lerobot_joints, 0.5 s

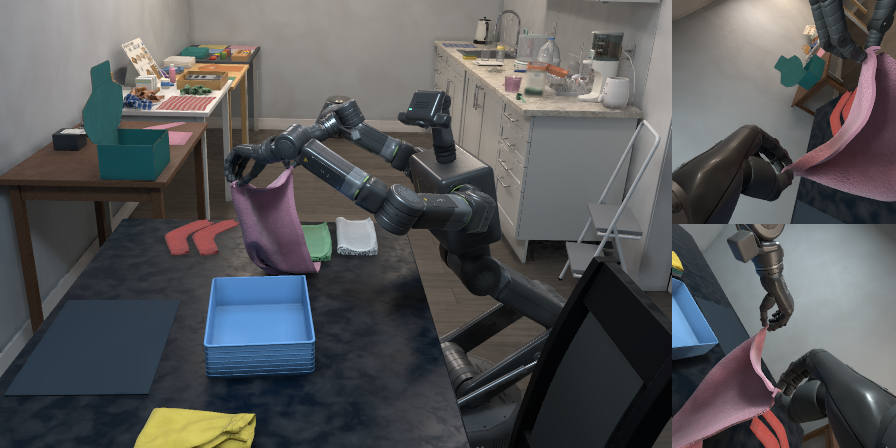R joints 130 20 -77 104 58 -90 60, 555 6 1083, 45 -10 -89, 86 31 41, 0, tips 15 42 123, 20 59 125, 4 56 124, -13 53 121, -28 55 109. L joints 120 33 -74 63 105 -57 -37, 713 135 1084, 48 -16 -86, -38 85 -37, 2, tips 15 -41 123, 21 -58 125, 4 -58 125, -12 -53 122, -28 -55 109. Torso joints 133. Base. Camera 844 1810 1632, -21 -90 -37, -98 22 2
{"right_j1.pos": 129.7, "right_j2.pos": 19.6, "right_j3.pos": -77.1, "right_j4.pos": 103.5, "right_j5.pos": 57.6, "right_j6.pos": -90.4, "right_j7.pos": 60.0, "right_grip.pos": 0, "right_thumb_x.pos": 15.4, "right_thumb_y.pos": 42.1, "right_thumb_z.pos": 122.7, "right_index_x.pos": 20.5, "right_index_y.pos": 58.6, "right_index_z.pos": 125.0, "right_middle_x.pos": 4.4, "right_middle_y.pos": 55.5, "right_middle_z.pos": 124.1, "right_ring_x.pos": -12.6, "right_ring_y.pos": 52.9, "right_ring_z.pos": 121.3, "right_little_x.pos": -27.8, "right_little_y.pos": 55.1, "right_little_z.pos": 109.5, "left_j1.pos": 119.8, "left_j2.pos": 33.3, "left_j3.pos": -73.7, "left_j4.pos": 63.5, "left_j5.pos": 105.4, "left_j6.pos": -57.3, "left_j7.pos": -37.3, "left_grip.pos": 2, "left_thumb_x.pos": 15.2, "left_thumb_y.pos": -41.0, "left_thumb_z.pos": 122.5, "left_index_x.pos": 20.6, "left_index_y.pos": -58.0, "left_index_z.pos": 125.3, "left_middle_x.pos": 4.0, "left_middle_y.pos": -57.9, "left_middle_z.pos": 125.2, "left_ring_x.pos": -12.4, "left_ring_y.pos": -52.7, "left_ring_z.pos": 121.7, "left_little_x.pos": -27.9, "left_little_y.pos": -54.8, "left_little_z.pos": 109.4, "t1.pos": 133.2, "forward.pos": 0.0, "left.pos": 0.0, "turn_left.pos": 0.0}

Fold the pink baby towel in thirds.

{"right_j1.pos": 129.8, "right_j2.pos": 25.3, "right_j3.pos": -74.4, "right_j4.pos": 97.8, "right_j5.pos": 54.0, "right_j6.pos": -76.9, "right_j7.pos": 45.8, "right_grip.pos": 0, "right_thumb_x.pos": 16.0, "right_thumb_y.pos": 46.7, "right_thumb_z.pos": 121.0, "right_index_x.pos": 20.2, "right_index_y.pos": 53.2, "right_index_z.pos": 123.2, "right_middle_x.pos": 4.4, "right_middle_y.pos": 55.3, "right_middle_z.pos": 124.0, "right_ring_x.pos": -12.6, "right_ring_y.pos": 53.3, "right_ring_z.pos": 121.3, "right_little_x.pos": -27.7, "right_little_y.pos": 55.6, "right_little_z.pos": 109.5, "left_j1.pos": 125.4, "left_j2.pos": 38.7, "left_j3.pos": -76.3, "left_j4.pos": 71.6, "left_j5.pos": 98.2, "left_j6.pos": -48.7, "left_j7.pos": -21.7, "left_grip.pos": 0, "left_thumb_x.pos": 15.7, "left_thumb_y.pos": -45.4, "left_thumb_z.pos": 120.8, "left_index_x.pos": 20.7, "left_index_y.pos": -52.3, "left_index_z.pos": 123.3, "left_middle_x.pos": 4.1, "left_middle_y.pos": -55.3, "left_middle_z.pos": 123.9, "left_ring_x.pos": -12.4, "left_ring_y.pos": -52.7, "left_ring_z.pos": 121.8, "left_little_x.pos": -27.9, "left_little_y.pos": -54.8, "left_little_z.pos": 109.4, "t1.pos": 133.3, "forward.pos": 0.0, "left.pos": 0.0, "turn_left.pos": 0.0}
